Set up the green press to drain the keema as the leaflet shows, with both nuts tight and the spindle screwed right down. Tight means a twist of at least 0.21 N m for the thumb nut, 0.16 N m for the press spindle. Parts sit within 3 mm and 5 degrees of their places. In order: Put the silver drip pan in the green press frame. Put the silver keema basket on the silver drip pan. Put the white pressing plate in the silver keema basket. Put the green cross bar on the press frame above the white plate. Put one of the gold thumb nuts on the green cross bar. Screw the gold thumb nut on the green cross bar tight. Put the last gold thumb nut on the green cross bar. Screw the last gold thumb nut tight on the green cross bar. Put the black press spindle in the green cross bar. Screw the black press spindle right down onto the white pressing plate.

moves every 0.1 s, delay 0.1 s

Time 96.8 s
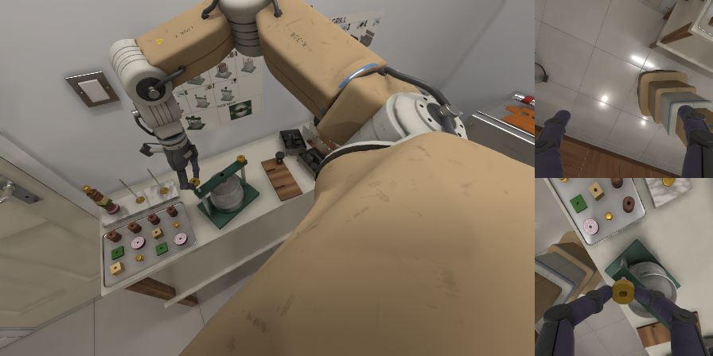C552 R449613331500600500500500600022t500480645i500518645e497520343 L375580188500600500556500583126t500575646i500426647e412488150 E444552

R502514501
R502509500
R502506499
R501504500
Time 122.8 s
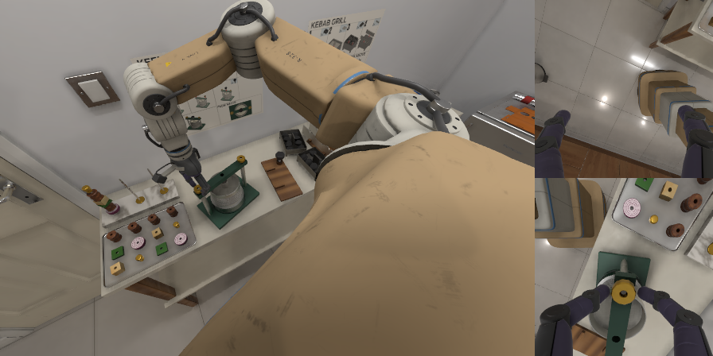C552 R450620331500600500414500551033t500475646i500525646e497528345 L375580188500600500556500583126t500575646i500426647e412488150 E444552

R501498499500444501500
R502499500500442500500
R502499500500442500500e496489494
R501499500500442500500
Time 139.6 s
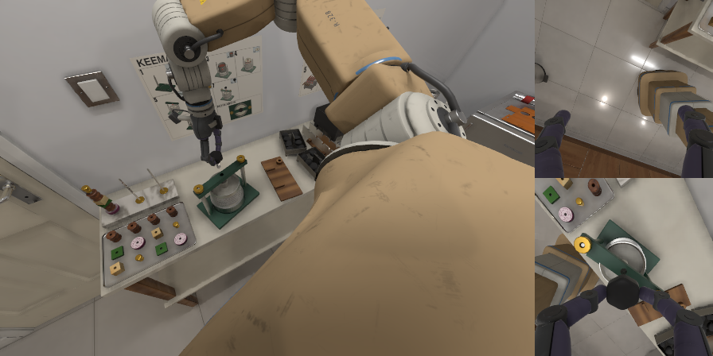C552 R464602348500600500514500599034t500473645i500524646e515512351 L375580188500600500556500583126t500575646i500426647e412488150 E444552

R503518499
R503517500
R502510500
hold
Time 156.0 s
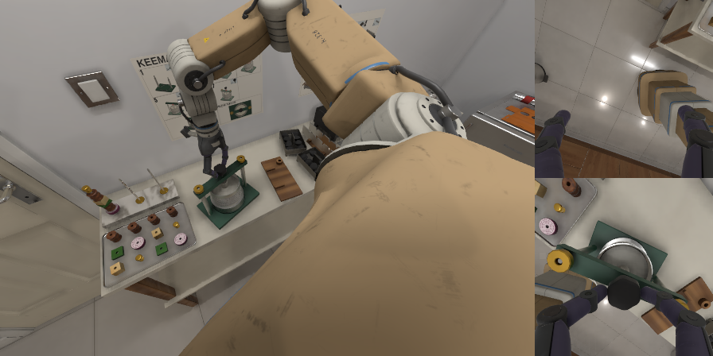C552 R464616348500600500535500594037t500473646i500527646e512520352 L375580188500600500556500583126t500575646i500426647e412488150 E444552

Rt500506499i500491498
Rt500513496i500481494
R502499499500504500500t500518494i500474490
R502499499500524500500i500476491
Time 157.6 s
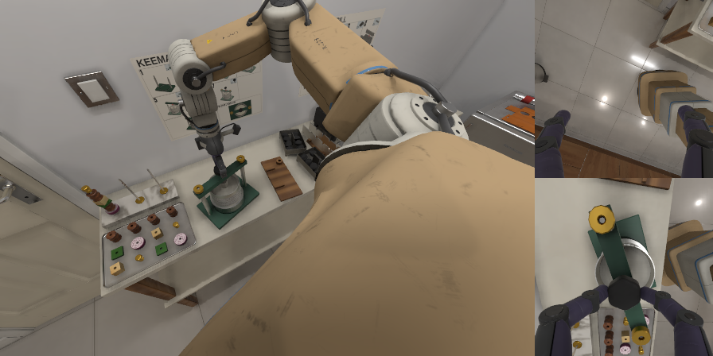C552 R464616348500600500527500404034t500475645i500526646e513525354 L375580188500600500556500583126t500575646i500426647e412488150 E444552

R500499499500561501500e499502500
R500499499500560501500e498499499
R500499500500559500500
R500499500500561500500e497501499
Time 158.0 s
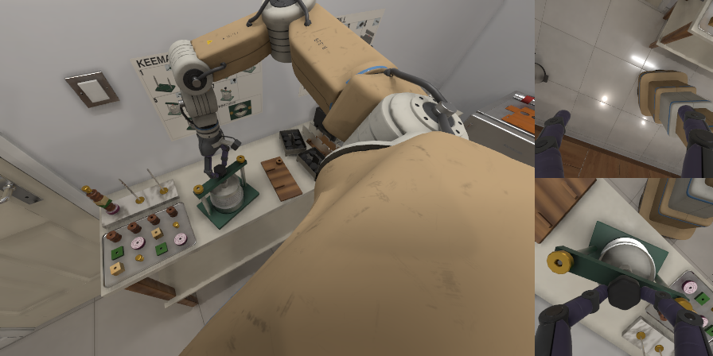C552 R464616348500600500443500418034t500475645i500525646e513526354 L375580188500600500556500583126t500575646i500426647e411489150 E444552

R500499500500561501500e499498499
R500499500500559501500
R500499500500561500500e498499499
R500499501500561500500
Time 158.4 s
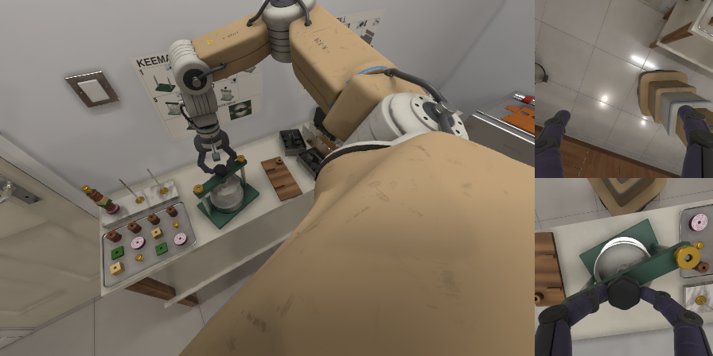C552 R464616347500600500400500492034t500474645i500525646e513525354 L375580188500600500556500583126t500575646i500426647e412488150 E444552

R500499501500560500500
R501499501500560500500e498505500
R501499500500556500500t500513496i500481494e498498499
R501499500501536500500t500505499i500493498
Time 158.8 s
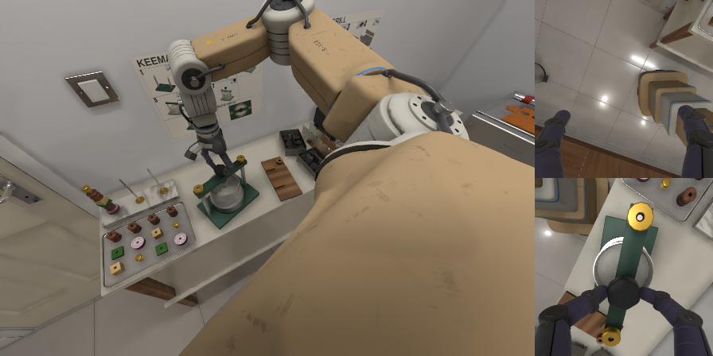C552 R464616348500600500428500570034t500474646i500525646e513526354 L375580188500600500556500583126t500575646i500426647e412489150 E444552

Rt500499500i500501500
R502499500500503501500t500497500i500503500
Rt500496500i500505500
R502499500500500500500t500495500i500506500
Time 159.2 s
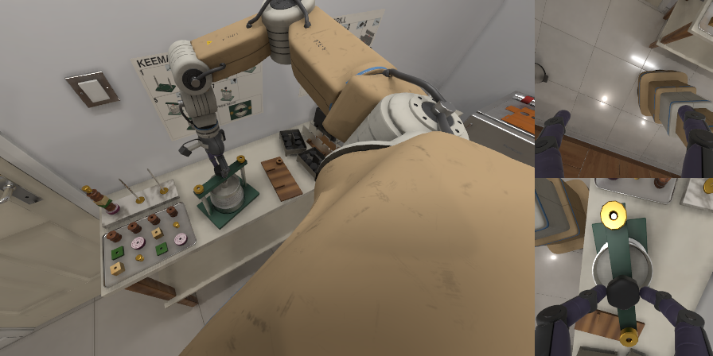C552 R464616348499600500438499579041t500470646i500528646e514526354 L375580188500600500556500583126t500575646i500426647e412489150 E444552

Rt500497500
Ri500502500
R501499499500496500500
R501499499500475500500
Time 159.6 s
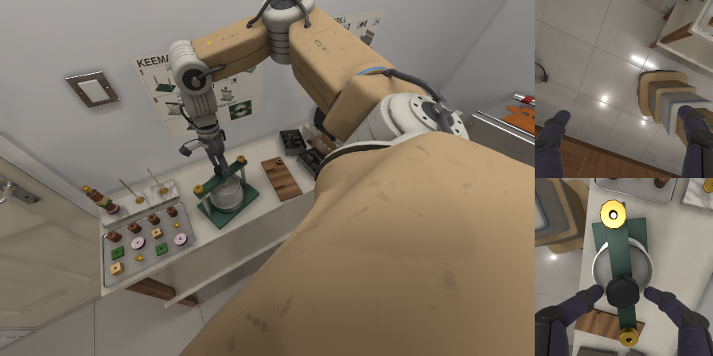C552 R464616348500600500436500577047t500468646i500532646e514526354 L375580188500600500556500583126t500575646i500426647e412489150 E444552

R501498499500454500500e497492497
R502498500500443500500
R502498500500440500500
R501499499500440500500e495492496
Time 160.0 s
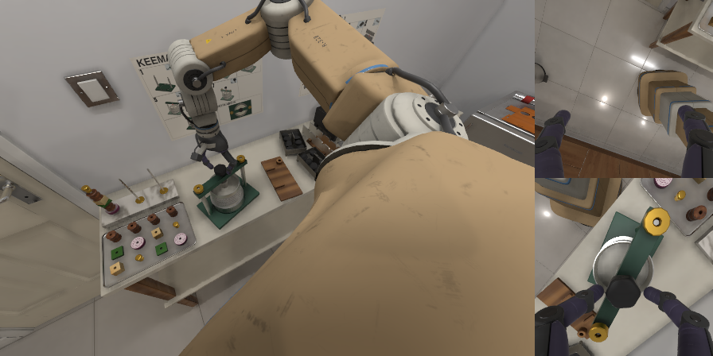C552 R464616348500600500401500512047t500468646i500532646e513523353 L375580188500600500556500583126t500575646i500426647e412488150 E444552

R501499499500441500500
R501499500500439500500
R502499500500440500500e497501499
R501498500500439500500
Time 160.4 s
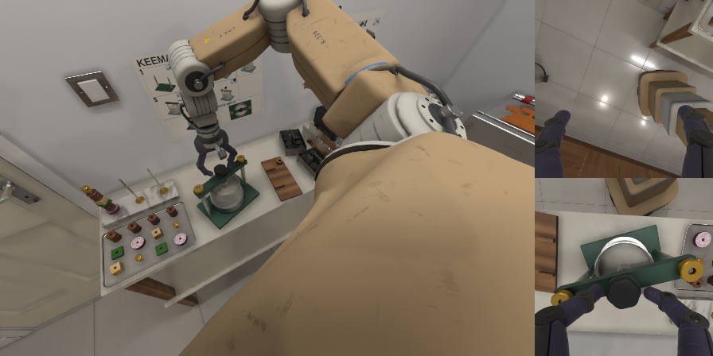C552 R464616348500600500426500432047t500468646i500532646e512521352 L375580188500600500556500583126t500575646i500426647e412488150 E444552

R501499500500439500500e498502500
R501499499500441500500
R501499499500441500500e499502500
R501498499500439500500
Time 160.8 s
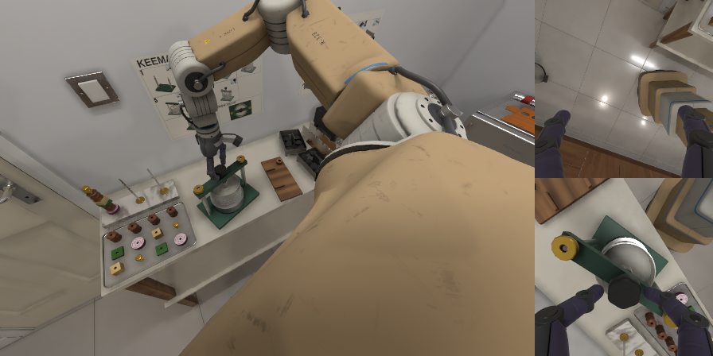C552 R464616348500600500504500400047t500468646i500532646e512521352 L375580188500600500556500583126t500575646i500426647e412489150 E444552

R502499500500439500500e499502500
R501499500501440500500
R501499499500440501500e499502500
R501498499500441500500
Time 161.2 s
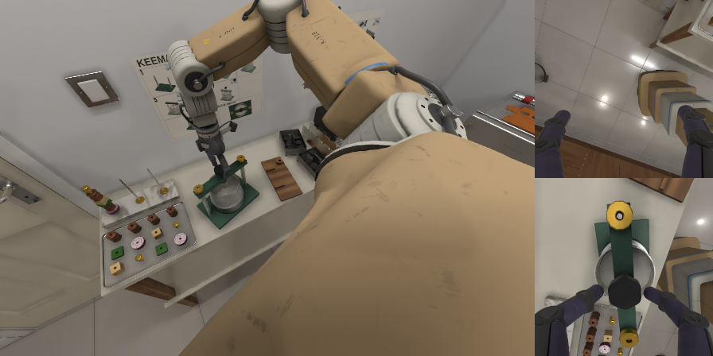C552 R464616348500600500580500440047t500468646i500532646e512521352 L375580188500600500556500583126t500575646i500426647e412488150 E444552

R502499500500441500500
R501499500500440500500e498502500
R501499499500440500500
R502499500500439500500e500503501
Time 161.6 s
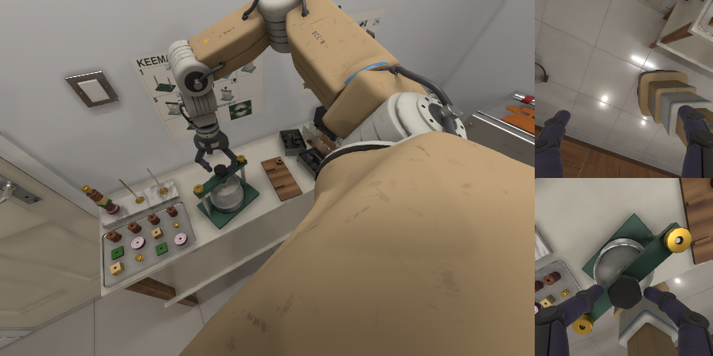C552 R464616348500600500598500522047t500468646i500532646e512521352 L375580188500600500556500583126t500575646i500426647e412488150 E444552

R502498499500439500500
R501499499500441500500e499501500
R501499499500444501500
R501499500500464501500e499502500
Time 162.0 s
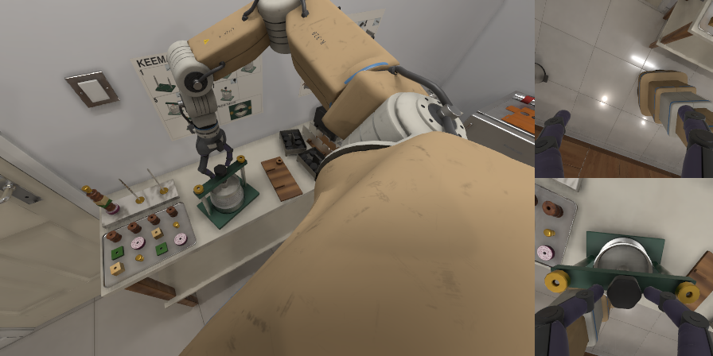C552 R464616348500600500548500588047t500468646i500532646e512521352 L375580188500600500556500583126t500575646i500426647e412489150 E444552

R501498500500486500500
hold
hold
Rt500505500i500495500
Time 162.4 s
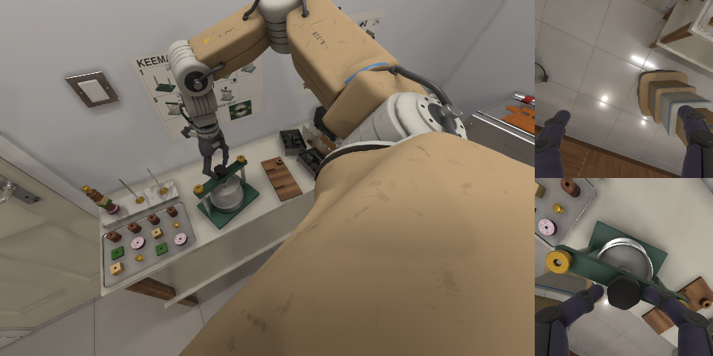C552 R464616348500600500536500593047t500468646i500532646e512521352 L375580188500600500556500583126t500575646i500426647e412489150 E444552

hold
Rt500505500
Rt500505500i500495500
Rt500500501
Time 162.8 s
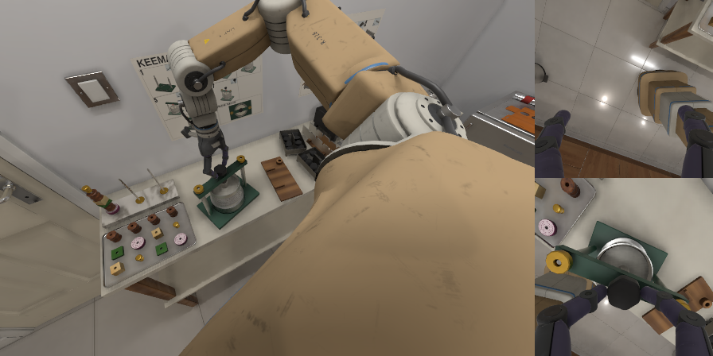C552 R464616348500600500536500593038t500473646i500527646e512521352 L375580188500600500556500583126t500575646i500426647e412488150 E444552

Rt500506499i500491498
Rt500513496i500482494
Rt500518493i500475490
R502499499500504500500
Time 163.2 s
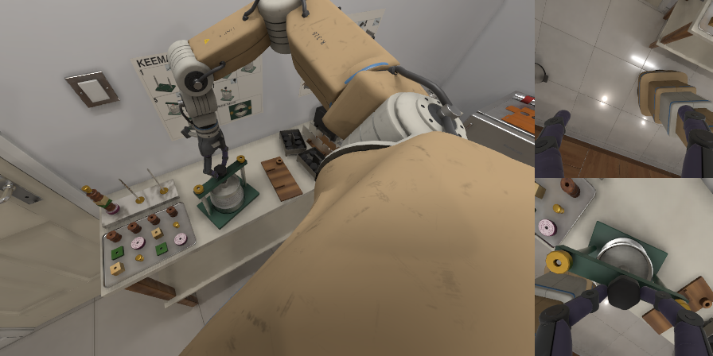C552 R464616348500600500536500593034t500474646i500525646e512521352 L375580188500600500556500583126t500575646i500426647e412489150 E444552

R502499500500524500500t500518494i500474491
R502499500500546500500
R502499500500558500500
R502499499500561500500
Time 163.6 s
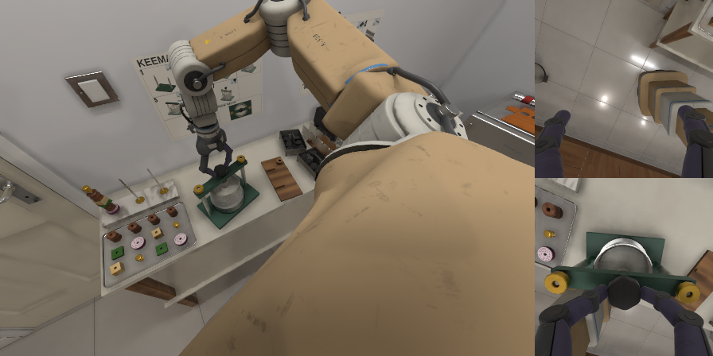C552 R464616348500600500580500560034t500474646i500525646e513523353 L375580188500600500556500583126t500575646i500426647e412488150 E444552

R501499499500561500500
R501499499500561500500e498505500
R501499499500560500500e498499499
R501499499500560500500
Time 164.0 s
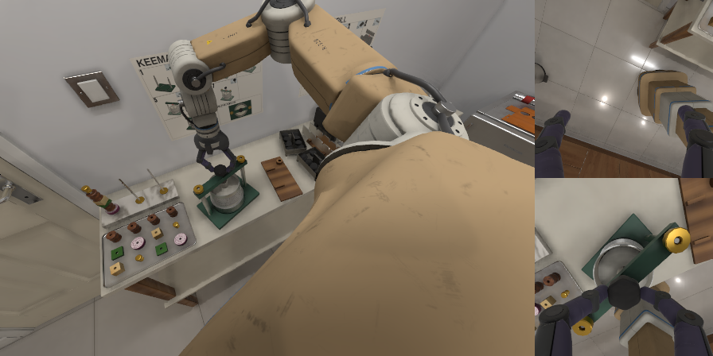C552 R464616348500600500597500477034t500475646i500525646e513525354 L375580188500600500556500583126t500575646i500426647e412488150 E444552

R501499499501560500500e499500500
R501499499501560500500e498498499
R500499499500560500500
R500499499500560501500e498500499
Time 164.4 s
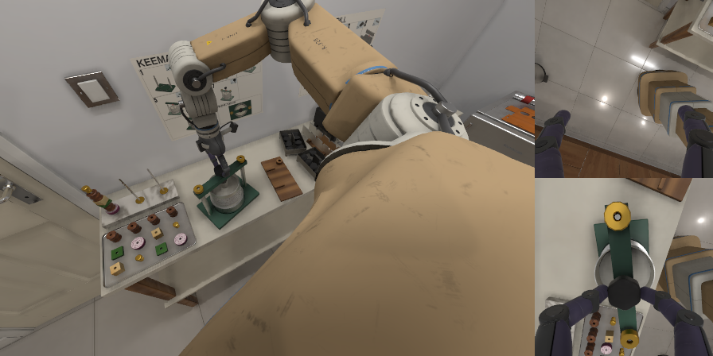C552 R464616348500600500546500411034t500475646i500525646e513526354 L375580188500600500556500583126t500575646i500426647e412488150 E444552

R500499499500561501500
R500499499500561500500e497500499
R500499500500560500500e497500499
R500499500500561500500
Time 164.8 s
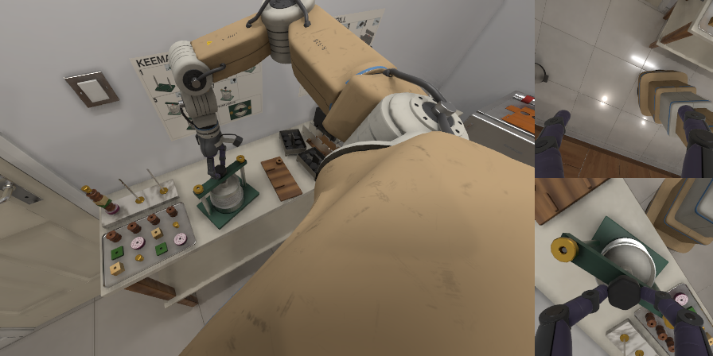C552 R464617348500600500460500408034t500475646i500525646e513526354 L375580188500600500556500583126t500575646i500426647e412489150 E444552

R500499500500559501500e499498499
R500499500500560501500
R500499500500561500500e497501499
R500499501500561500500e497501499
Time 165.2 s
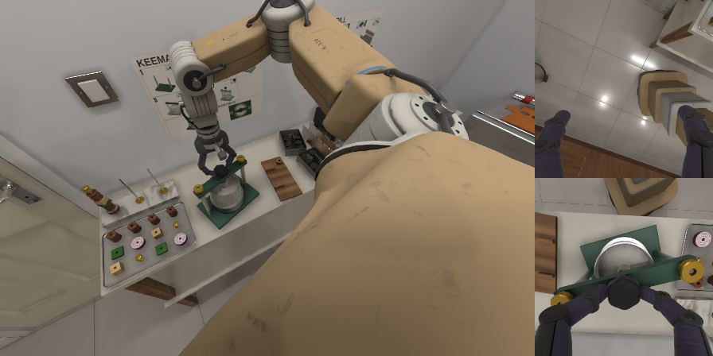C552 R464617348500600500404500472034t500474646i500525646e513526354 L375580188500600500556500583126t500575646i500426647e412489150 E444552

R500499501500559500500
R501499500501560500500e499502500
R501499501500561500500e498499499
R501499501500556501500t500514496i500481494
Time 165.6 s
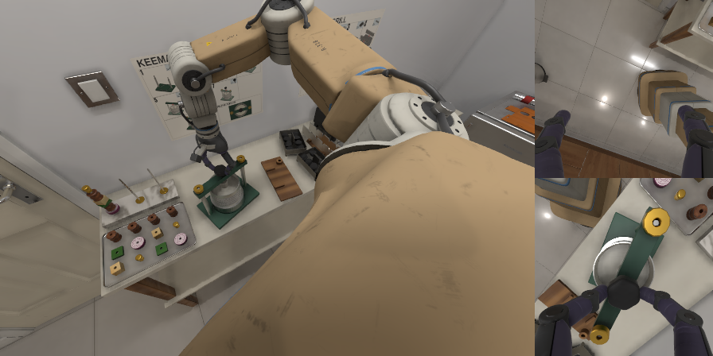C552 R464617348500600500416500555034t500474646i500525646e513526354 L375580188500600500556500583126t500575646i500426647e412488150 E444552

R501499500500536501500t500505499i500493499
R502499500500515500500t500499500i500501500
Rt500497500i500503500
Rt500495500i500505500
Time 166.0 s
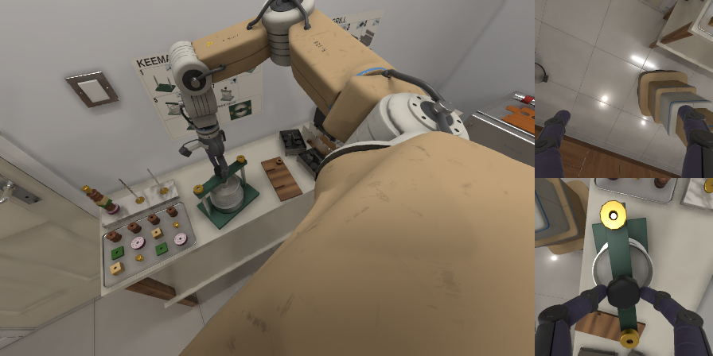C552 R464617348500600500438500579038t500472646i500527646e513527354 L375580188500600500556500583126t500575646i500426647e412489150 E444552

Rt500495500i500506500
Rt500497500i500504500
hold
R501499500500496500500
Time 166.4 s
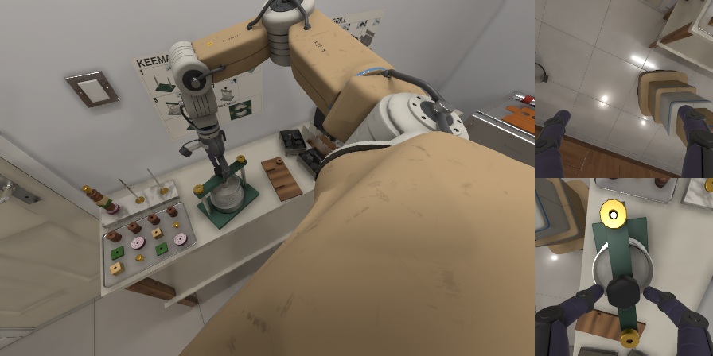C552 R464617348500600500438500579047t500467646i500532646e514527354 L375580188500600500556500583126t500575646i500426647e412488150 E444552

R501499500500476500500
R501498499500454500500e496493497
R501498499500443501500
R501499499500440501500
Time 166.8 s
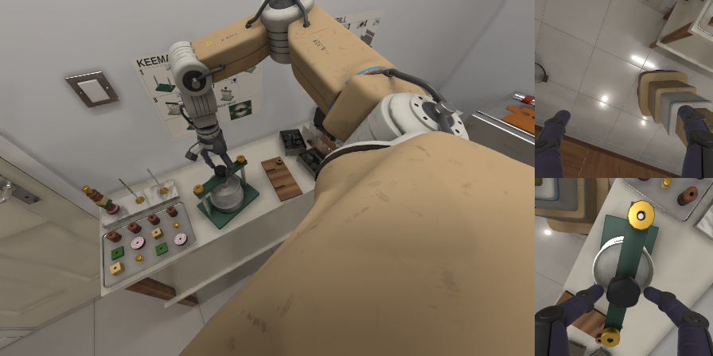C552 R464617348500600500406500535047t500467646i500532646e513525354 L375580188500600500556500583126t500575646i500426647e412488150 E444552

R501499499500440500500e495491496
R502499500501440500500
R501498500500439500500
R501499500500440500500
